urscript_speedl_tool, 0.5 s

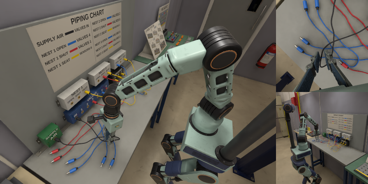R -91 634 344, -11 99 -8, -61 0 80, 18. Base. Camera 696, 5 67 74, 100 -8 0

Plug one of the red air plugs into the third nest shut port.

speedl(in_tool([-0.085, 0.054, -0.044, 0.32, 0.32, -1.31]), a=5)
rq_move(209)
set_base([0.000, 0.000, 0.000])
